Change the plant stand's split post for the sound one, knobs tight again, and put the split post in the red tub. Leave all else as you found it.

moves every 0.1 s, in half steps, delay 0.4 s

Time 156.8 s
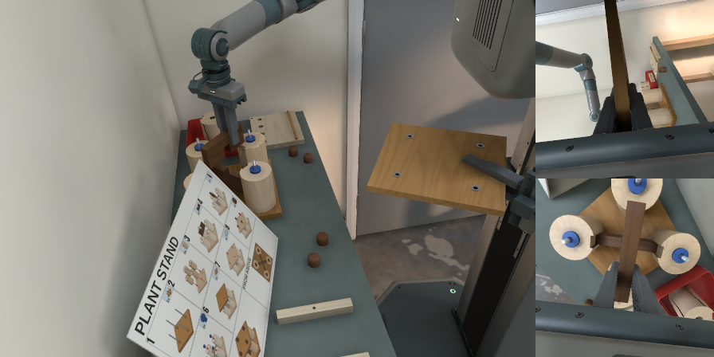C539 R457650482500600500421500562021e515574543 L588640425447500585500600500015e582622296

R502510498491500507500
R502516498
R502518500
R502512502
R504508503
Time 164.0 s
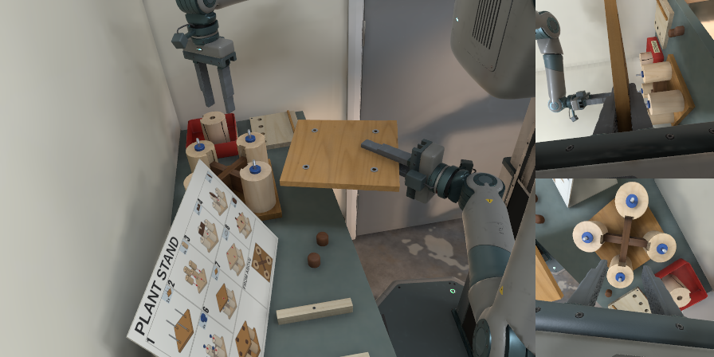C539 R455622480500600500421500562060e510562544 L535640449429500570501600500015e563632320

L391494547501486506500e452502568
L393494547501486506500e452500570
L393496547500486504500e454498572
L393494547500486504500e455496574
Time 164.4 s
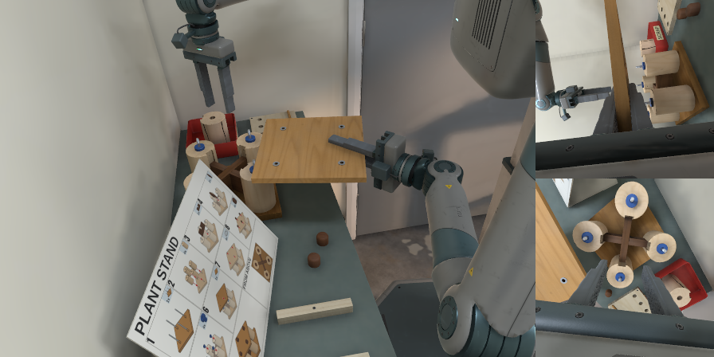C539 R455622480500600500421500562060e510562544 L517640458424501564501600500015e556633331

L391494547500484504500e455494576
L391494547500486504500e455490578
L393494547500486502500e455488578
L393494547500486502500e457484578
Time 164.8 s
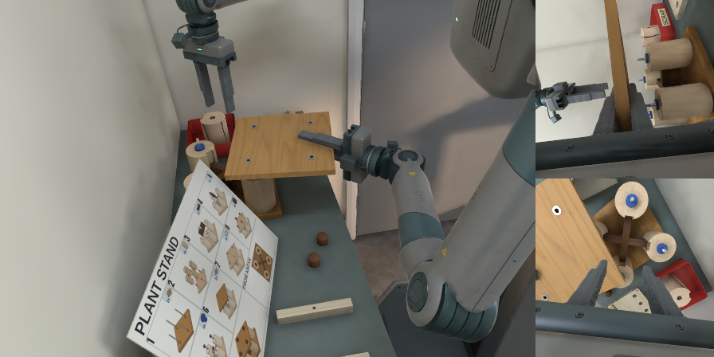C539 R455622480500600500421500562060e510562544 L499640466419500558500600500015e549633342

L399494544500486504500
L404494542500486504500
L419500534500490504500
L437506528500492504500
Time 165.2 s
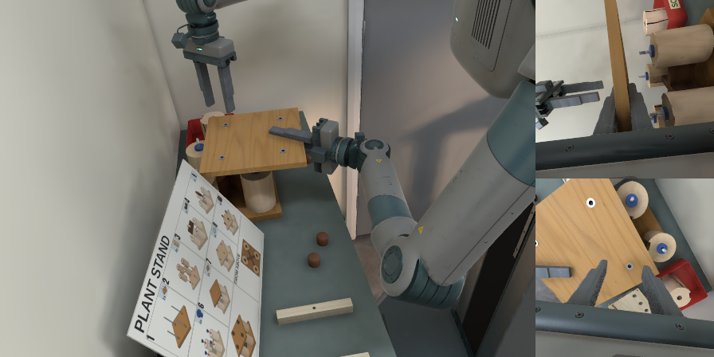C539 R455622480500600500421500562060e510562544 L481640474414500551501600501015e542632354

L458518517
L479528509498496504500
L492528501
L500522498
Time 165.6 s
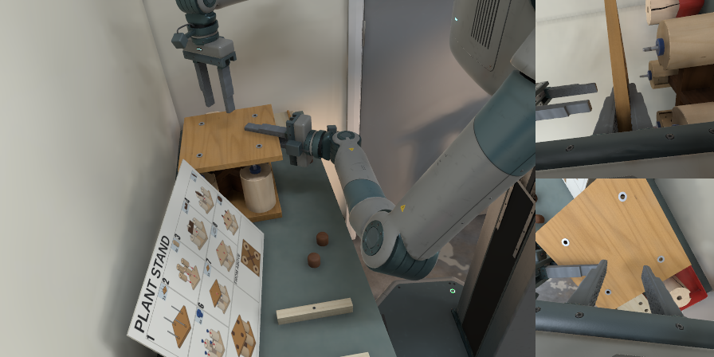C539 R455622480500600500421500562060e510562544 L467641480411500546500600501015e538630366

L502512498500500502500e495496505
hold
hold
hold
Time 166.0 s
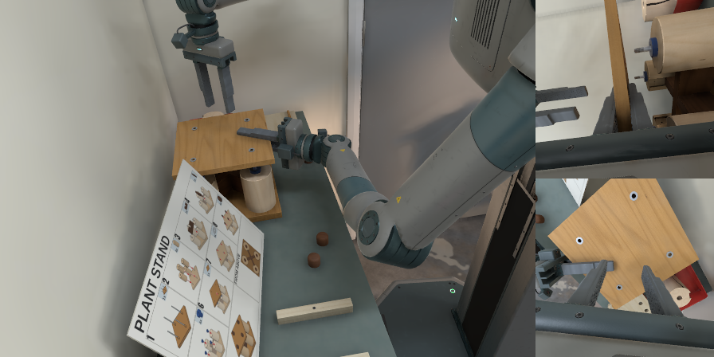C539 R455622480500600500421500562060e510562544 L463646482410500544500600501015e538630369

hold
L504500498498500504500
L503506496
L503512496
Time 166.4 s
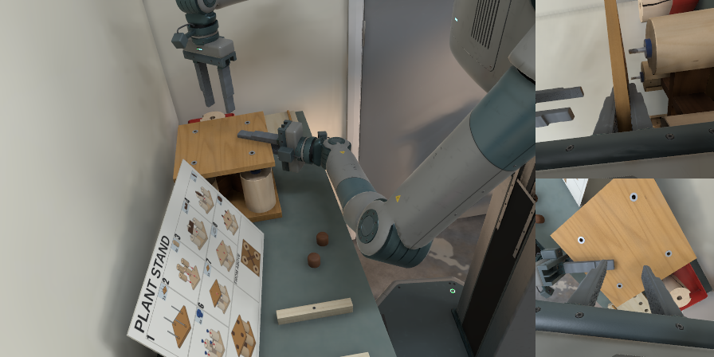C539 R455622480500600500421500562060e510562544 L463647482410500544501600501015e537629369

L503514496
L504514498
L504516500
L502516498
L502516498
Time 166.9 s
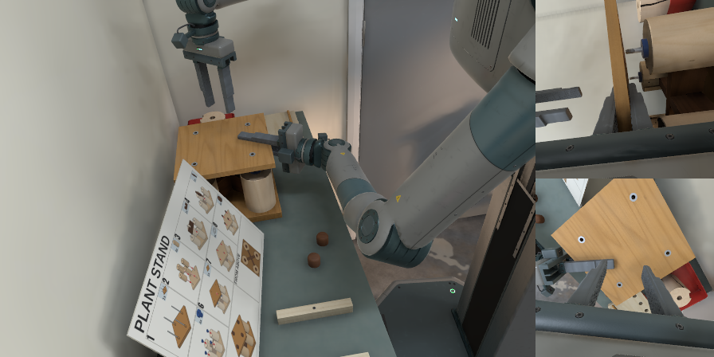C539 R455622480500600500421500562060e510562544 L463649481410500544500600500015e538630370

L502514498
L504514498
L504508498
hold
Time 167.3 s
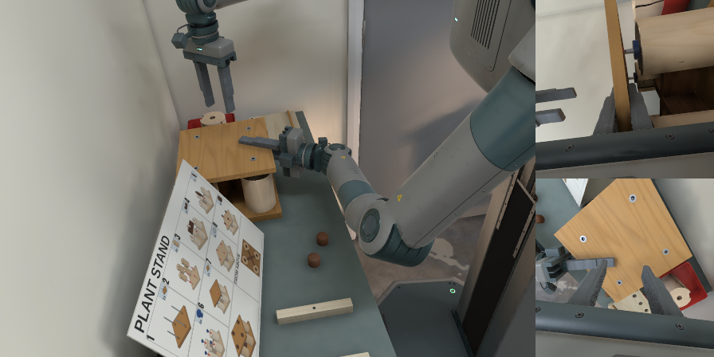C539 R455622480500600500421500562060e510562544 L463652482410500544500600500015e539630371

hold
hold
L502490496
L502486496500498502500
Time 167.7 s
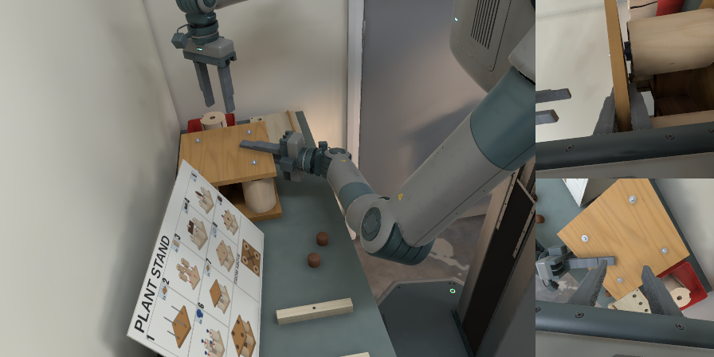C539 R455622480500600500421500562060e510562544 L464655482410500544500600500015e540630371

L500482496
L500480498
L502484498
hold
L502496498
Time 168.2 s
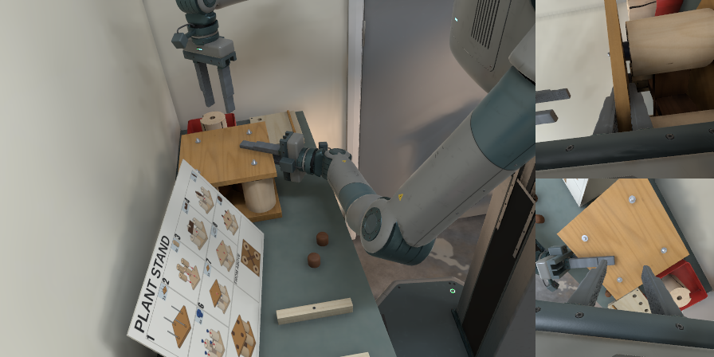C539 R455622480500600500421500562060e510562544 L463654481410501544501600500015e540630371

L502502498
L502506498
L504506498
hold
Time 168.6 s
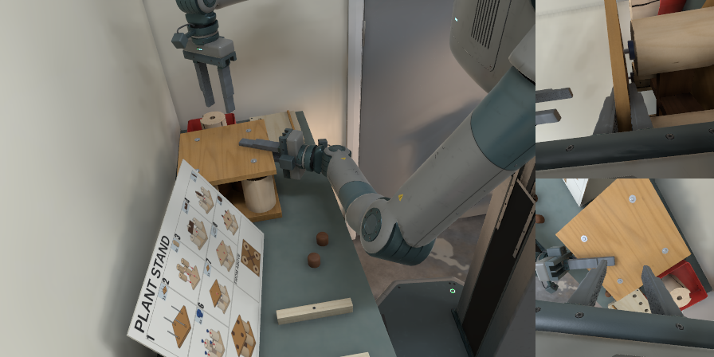C539 R455622480500600500421500562060e510562544 L463653481410501544501600500015e539630371

hold
L502496498
hold
hold
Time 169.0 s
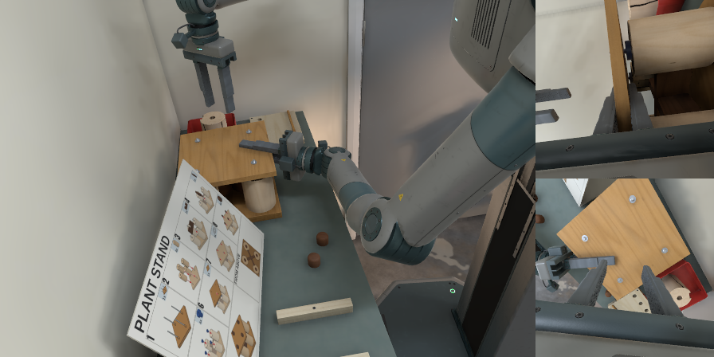C539 R455622480500600500421500562060e510562544 L463655481410501544501600500015e540631372

hold
L502496498500500500531
hold
hold
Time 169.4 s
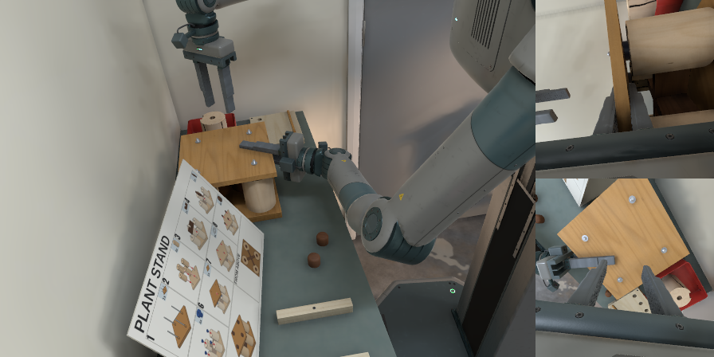C539 R455622480500600500421500562060e510562544 L463655481410500544500600500015e540630372

hold
R502494498 L509500493
R502484498 L521500489
R504476498 L544498479e513510476
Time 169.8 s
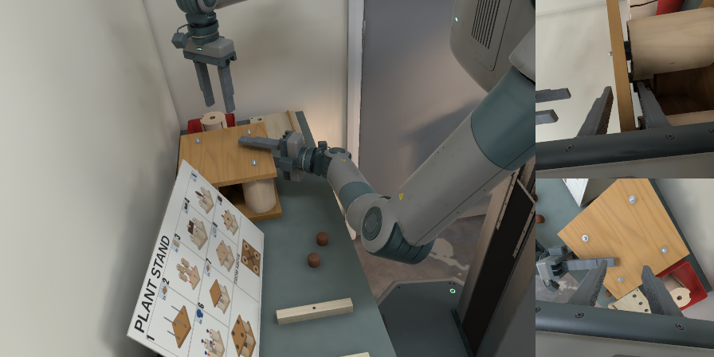C539 R455622480500600500421500562060e510562544 L463655482410500544500600500046e540630372

R506474499 L572498463e527516458
R513486507500502500500 L599498452e541524443
R522504515 L618498441e555528435
R538524532500502500486 L612494446
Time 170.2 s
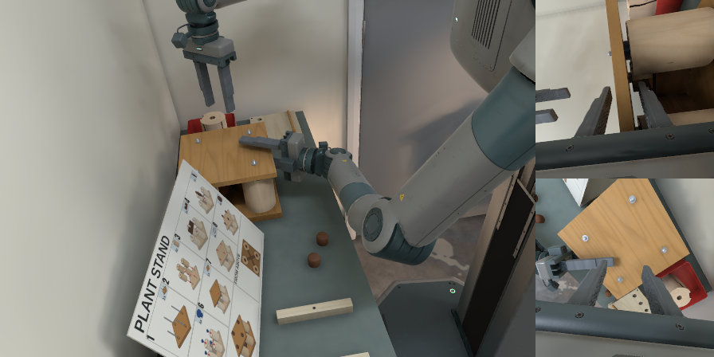C539 R455621480500600500421500562060e510561544 L465655481410500544500600500046e541631370

R552544548500502500500 L591490455
R566560561500504500500 L563492468497502494500
R575572570 L535498476492508483500
R577574569500504500500e576518565 L521508477482514466500
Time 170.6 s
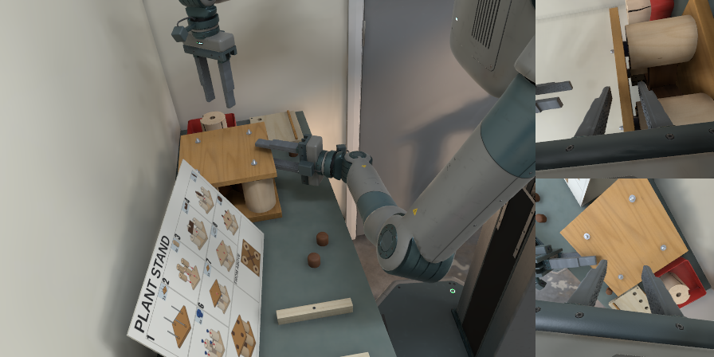C539 R457619481500600500422500562060e512561547 L480655473410501544501600500046e549635360

R570566562 L515518474472520453500
R563558553500504500500 L519524472465526444500
R556552548 L524530467460528438500
R554550546 L528532464456530437500
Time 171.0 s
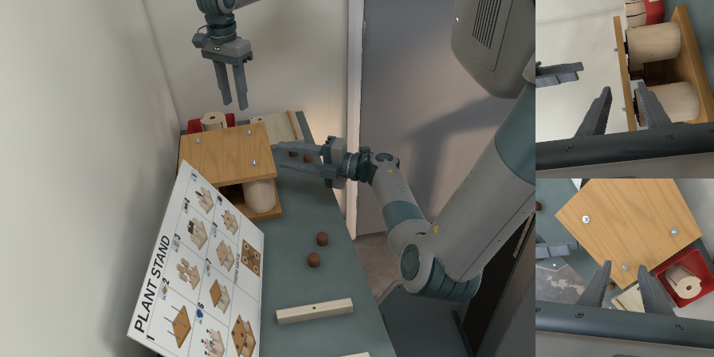C539 R467629491500600500423500564046e523565557 L490655468411507546506600497046e552636352

R552550546500502500500 L532532464452530437500
R552552546 L533534460448532436500
R554556548500502500500 L536536451442528434500
R556560550500502500500 L539538439435526431500
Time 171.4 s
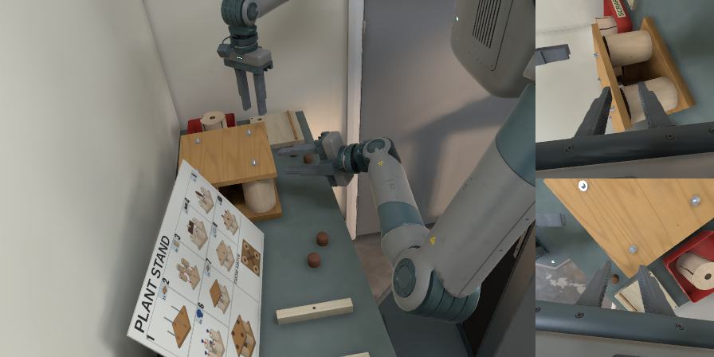C539 R477639500500600500424500565046e534566565 L492659463425541552534591476046e541630343

R559568553500504500500 L545542422431516426500
R563580557 L550544399426496422500
R563590555500504500500 L553544385435464425500
R556596548 L550542383455424441500
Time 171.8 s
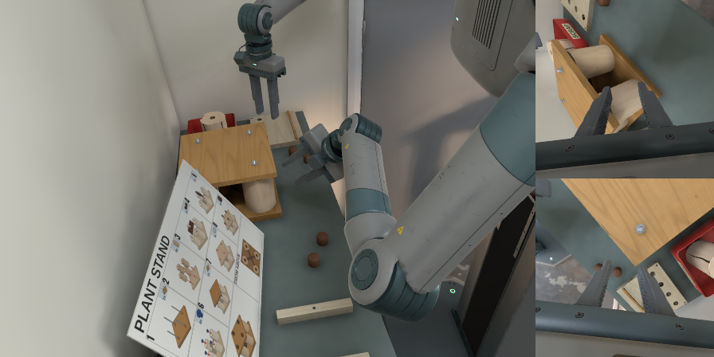C539 R485648508500600500425500566046e543568571 L497665457454577544555564446046e523618343

R542596533 L545542392475396461500
R524590517 L539540403490384481500
R511578505 L529534420495394493500
R504560500 L519526441498420498500
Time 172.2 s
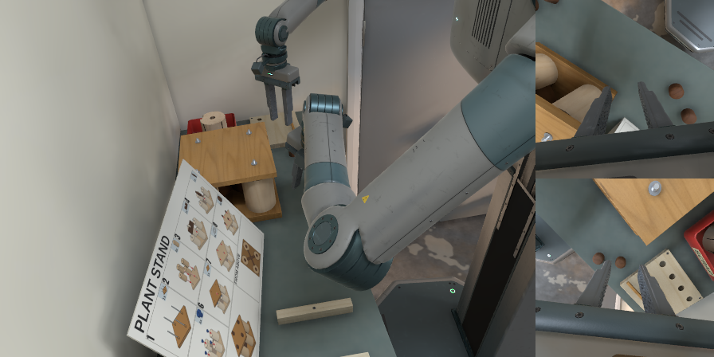C539 R494662517500600500426500567046e553569575 L504672442490599510574514434046e515612350

R502540500 L512516464498448500500
hold
L503502494498488502500
hold
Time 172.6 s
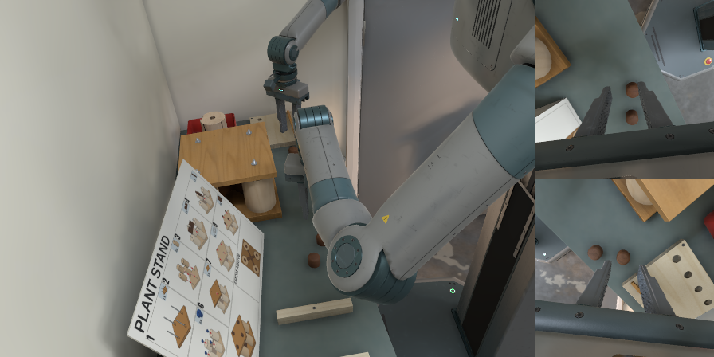C539 R498676521500600500426500567046e555574573 L510678427500600501599500487046e526620343

L502500496500498500500
hold
L502498498
hold
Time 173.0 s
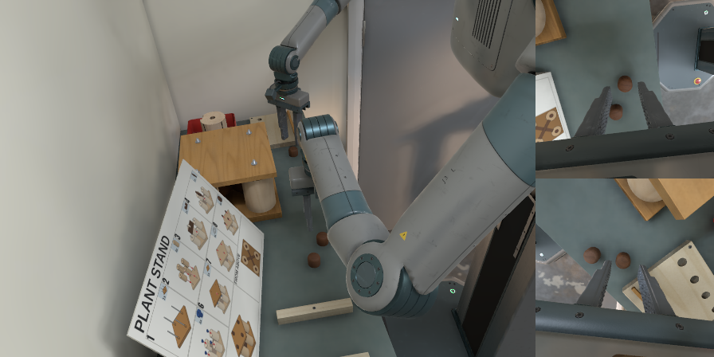C539 R498680521500600500426500567046e555576573 L511680424500600500600500504046e529622341

hold
hold
L502500500
hold
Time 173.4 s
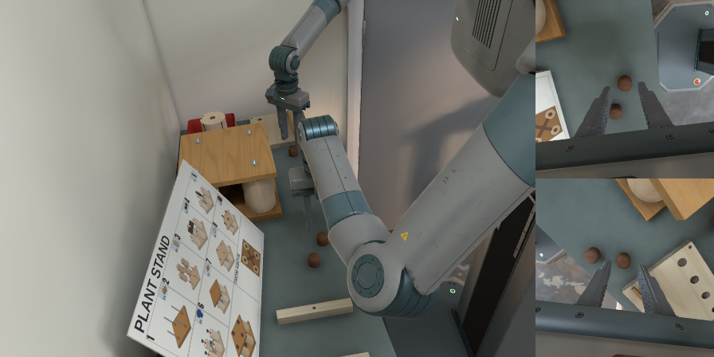C539 R498680521500600500426500567046e555576573 L511680424500600500600500505046e529622341

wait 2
R503508496 L502510498
R503522494e489510491 L502522496
R503544492 L502546496e506504497
R501560494 L500562496
R504560498 L500562496
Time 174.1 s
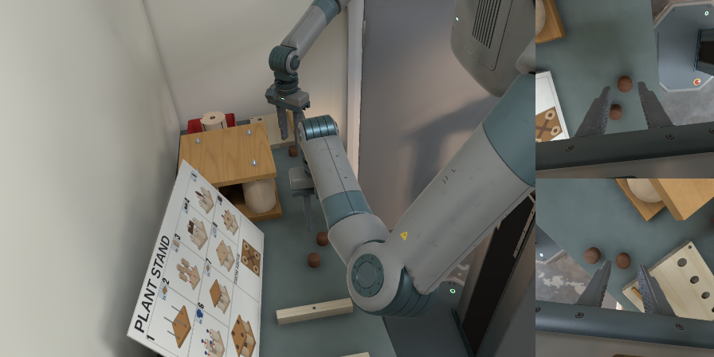C539 R498680521500600500426500567046e555576573 L511680424500600500600500505046e529622342

R504548498 L502548498
R504528500 L502528498
hold
hold
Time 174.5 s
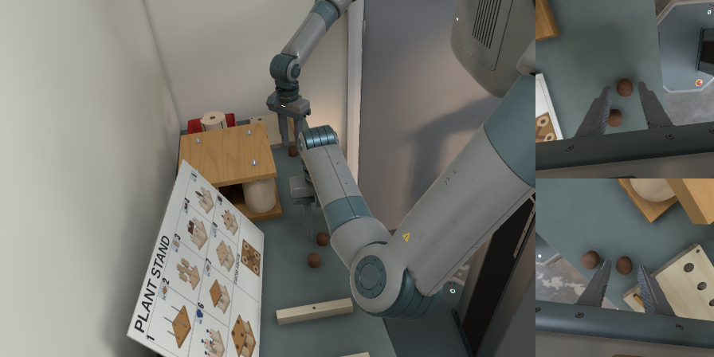C539 R498689520500600500426500567046e553580570 L511689424500600500600500505046e531623341

R502498498502500500460 L502500498500500500460
R502498498502500500460 L502498498500500500460
R502498498500500500471 L502498498500500500460
hold
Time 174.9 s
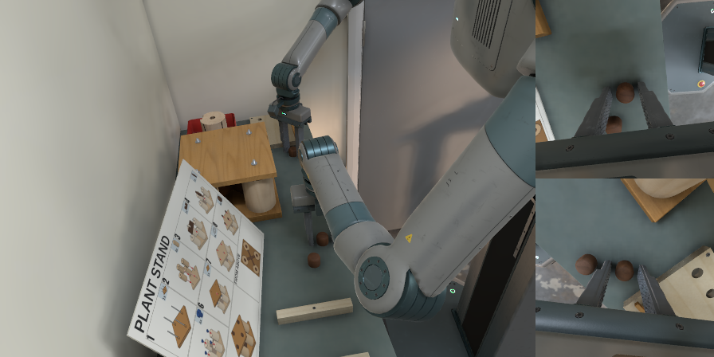C539 R498692520500600500426500567046e553582569 L511692424500600500600500505046e532624341

hold
hold
hold
hold
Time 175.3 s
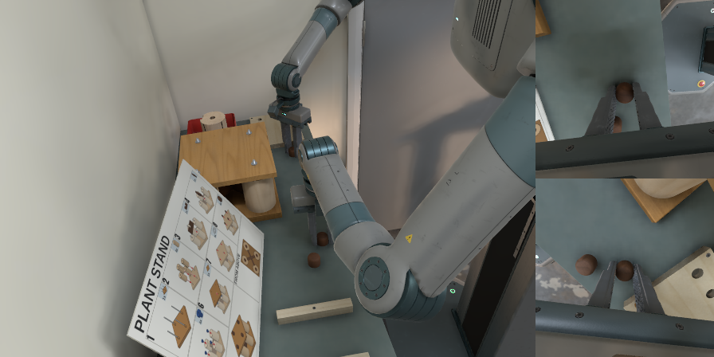C539 R498692520500600500426500567028e553582569 L511692424500600500600500505028e532624341

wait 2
R502486500 L502486498
R502470500 L502470498
R500438498 L502438498
R500410498 L502408498
R500380498 L498382500500496500500
R502360496 L493370505500486500500e435452510
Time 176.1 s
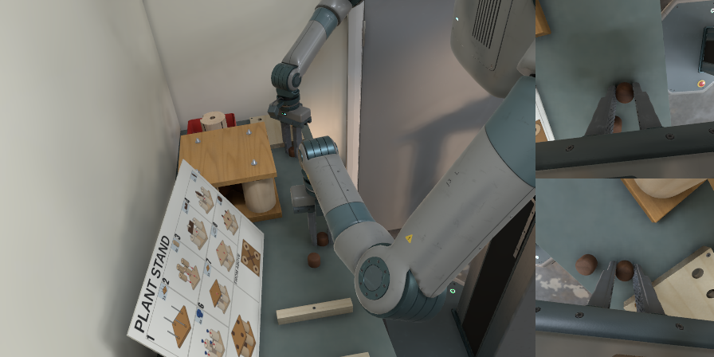C539 R498692520500600500426500567028e553581570 L511692424500600500600500505028e531624341

R495352495500496500500 L480372519500456500500e410430521
R485354490500488500500 L461382531500424500500e393410531
R461374478500472498500 L447404543500394498500e390398541
R433398466502454498500 L438424550500376498500e395392547
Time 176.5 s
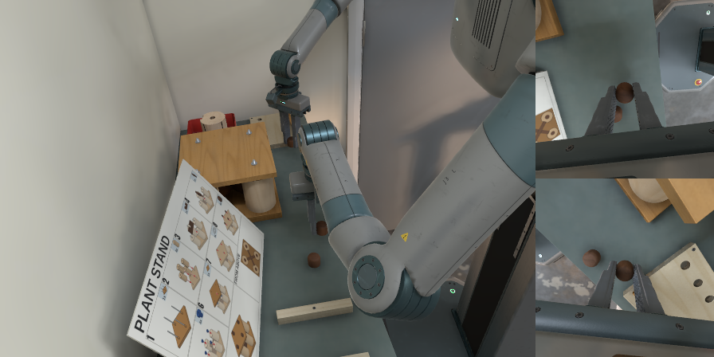C539 R498678520499600500426500568028e555573574 L511677424500600500600500506028e526620341

R403432451502434498500 L432444555500366500500e409398549
R380458440500420500500 L430456555500362500500e438426554
R367476433500410500500 L430464555502362500500e459450557
R363484430500406502500 L432470557502362500500e475470561
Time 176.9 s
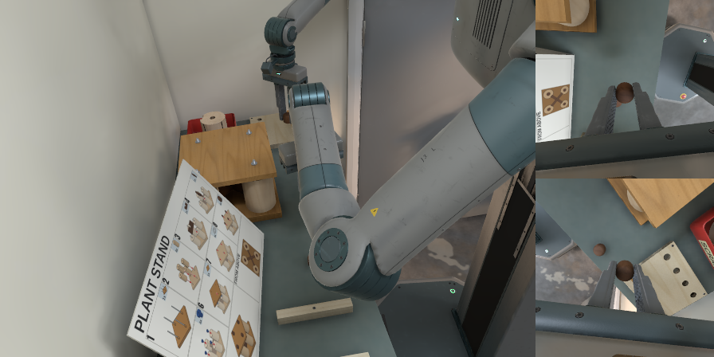C539 R495655518499600500421500561028e552566575 L505659429500600500589500546028e509605347

R363486430500404502500 L432472557502362502500e488486566
R363486430500406504500 L432474557500362502500e488480568
R363486432500406502500 L432476557500362502500e492484569
R365488434500408504500 L432478555500362502500e495486573
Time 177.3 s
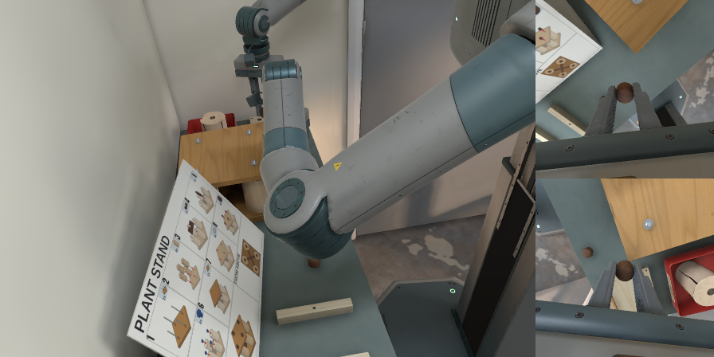C539 R475649509501600500402501522028e534567565 L493653438501600499533500594028e501595355

R378490440500416502500 L436478552500370502500
R397490448500428504500 L441480545500382502500
R425490461500446504500 L456484536500410502500
R450492474500464504500 L471488524500436504500
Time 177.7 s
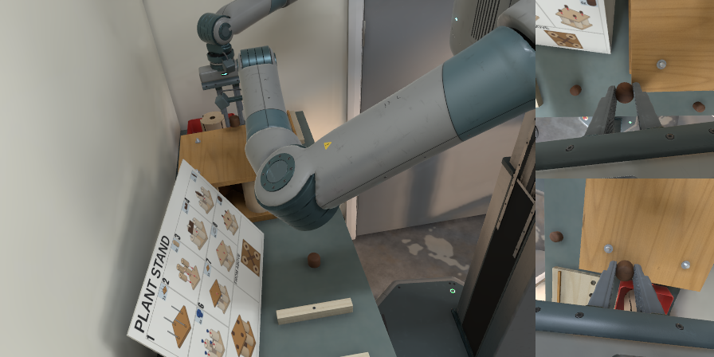C539 R453647499501600500405501469028e516567549 L482649448501600499458501591028e499592367

R474496485500480502500 L487492512500464502500
hold
R498498496
hold
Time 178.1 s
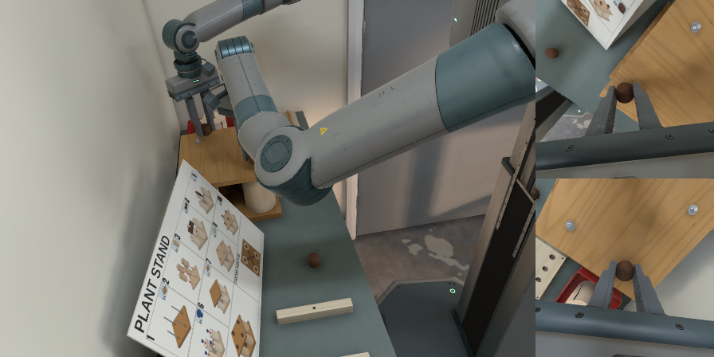C539 R436646491500600500424500435028e506566537 L472646455501600500413501549028e500593377

hold
L502498498
R500498500 L504500502
R495500507 L507502507
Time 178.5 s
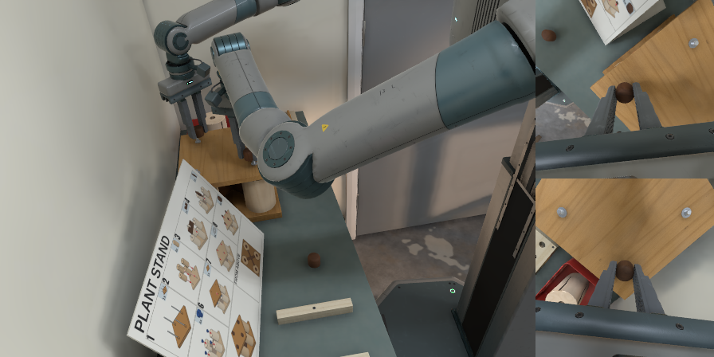C539 R434646490500600500428500431028e505566535 L471646456500600500408500539028e501593378

R491502511 L510504515
R488504514 L512506519
R489508511 L510510517500500502500
R493514507 L507516509
R498520502 L504520503
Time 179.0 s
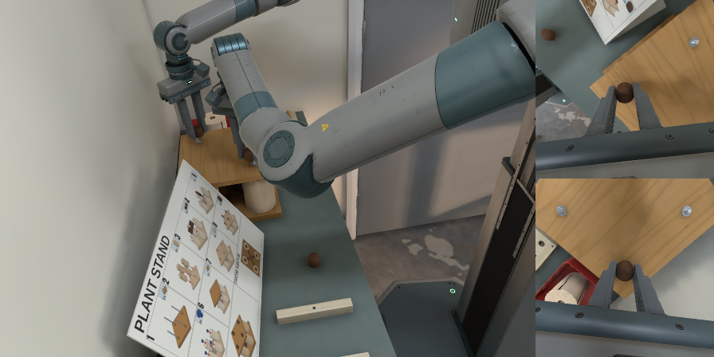C539 R433646491500600500428500431028e505566535 L471646457500600500408501539028e501593379

R502522500 L504524498
R504520498 L502520498
hold
L502504498
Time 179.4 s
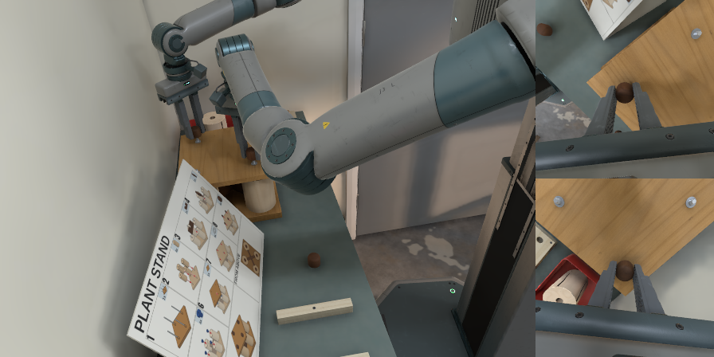C539 R431648492500600500428500431028e505567534 L472649460500600500408500539028e502594381

hold
hold
R502498500500548500500e495498493 L502500498500548500500e485480496
R502498500500596500500 L502500498500596500500
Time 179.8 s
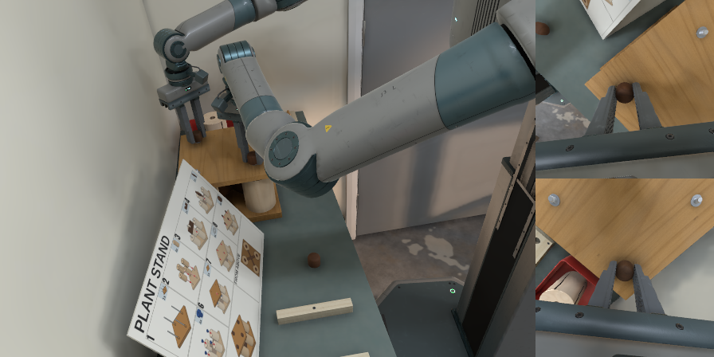C539 R431651492500600500428500431028e505568533 L473651460500600500408500539028e503595381

R502498500500636500500 L502500498500636500500
R502498500500648500500 L502500498500648500500
R504498500500652500500 L502500498500652500500e473454489
R504498498500654500500 L502500498500654500500
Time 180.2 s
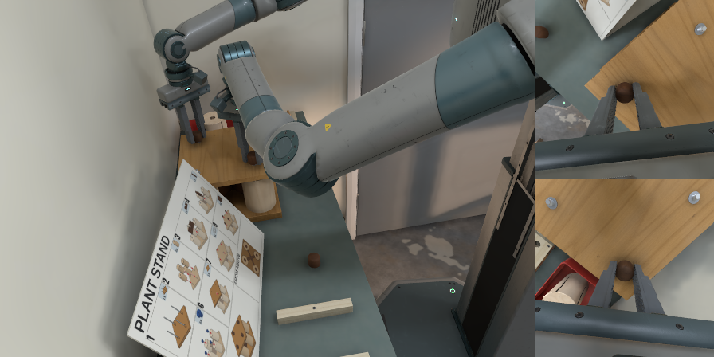C539 R431651492500600500416500446028e505568533 L473651460500600500417500556028e501593380

R504498498500654500500e499514490 L502500498500654500500
R504498498500654500500 L502500498500654500500
R504498498500654500500 L502500498500654500500
R504498498500656500500 L502500498500654500500e482460498
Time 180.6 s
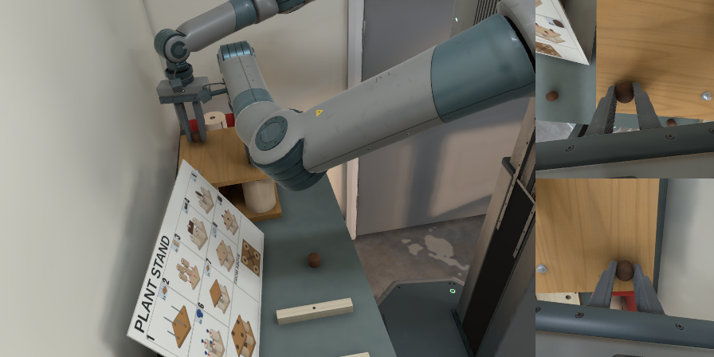C539 R431651492500600500403500526028e506571533 L473651460500600500486500599028e497586378

R504498498500656500500 L502500498500656500500
R504498498500654500500e496518484 L502500496500656500500
R502498498500654500500 L502500496500654500500
R502498498500654500500 L502500496500654500500
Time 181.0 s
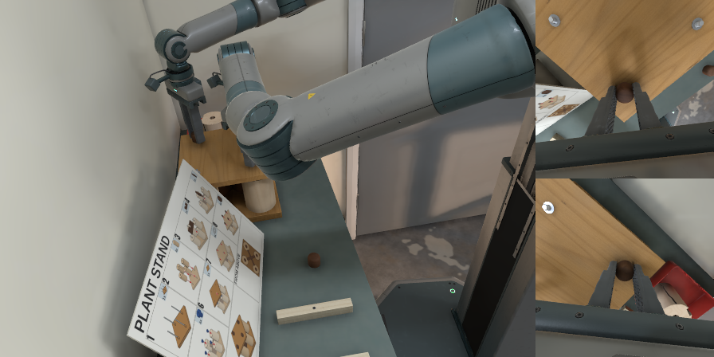C539 R432651492500600500457500590028e507573533 L473651460500600500566500576028e494580377

R502498498500654500500 L502500496500654500500
R502498498500654500500e500520482 L502500496500654500500e489468505
R502498498500654500500 L502500496500654500500
R502498498500656500500 L502500496500654500500
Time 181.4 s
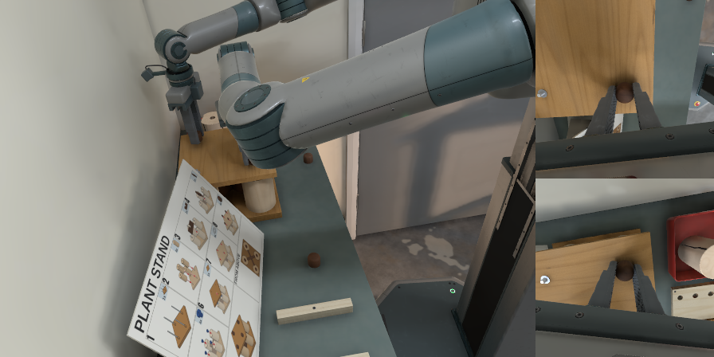C539 R432651492500600500540500592028e507577531 L473651460500600500600500500028e491574377

R502498498500656500500e500520482 L502500496500654500500
R500498498500656500500 L502500496500656500500
R500498498500654500500 L502500496500656500500
R500498498500646500500 L502500496500648500500e495478509
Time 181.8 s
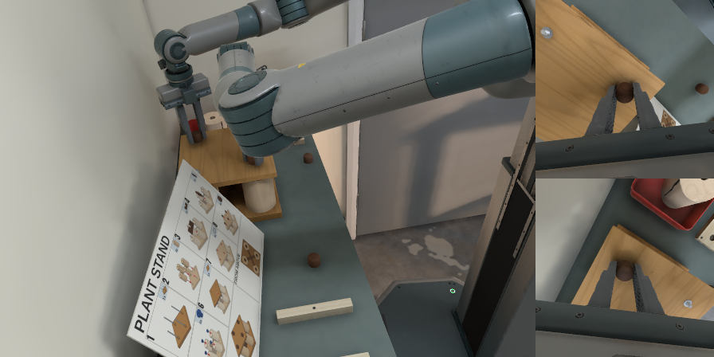C539 R431651492500600500595500530028e508580530 L473651460500600500565500424028e490569377

R502498498500606500500 L502500496500606500500
R502498498500560500500 L502500496498560500500
hold
hold
